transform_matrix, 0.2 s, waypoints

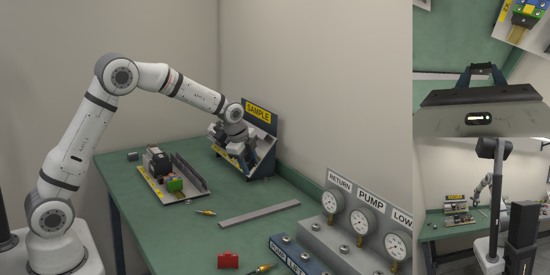R 696 19 1004, 38 2 -93, 84 41 35, 47. Base. Camera 24 -1026 1595, 41 84 -37, 90 -44 -1
matrix: -0.384 0.842 0.379 0.696 0.912 0.409 0.017 0.019 -0.141 0.352 -0.925 1.004; gripper: 0.047
base: 0.000 0.000 0.000

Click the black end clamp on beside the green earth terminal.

matrix: -0.267 0.878 0.398 0.640 0.960 0.278 0.032 0.043 -0.083 0.390 -0.917 1.008; gripper: 0.035
